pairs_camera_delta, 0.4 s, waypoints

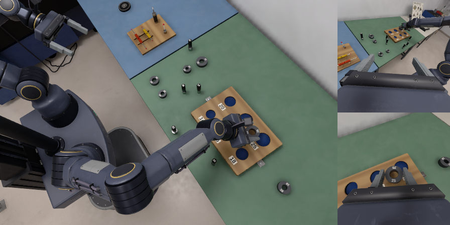R 310 69 845, 81 6 59, 21 90 -39, 52. L -328 -255 818, 88 42 24, -24 81 -53, 110. Base. Camera 925, -13 -37 -92

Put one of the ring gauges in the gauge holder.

R: position x=+46 y=+22 z=+9 rotation rx=-0.1 ry=-1.4 rz=+2.9 grip=-10 | L: position x=+0 y=+0 z=+0 rotation rx=+0.0 ry=+0.1 rz=+0.0 | base forward=+0 left=+0 turn_left=+0.0
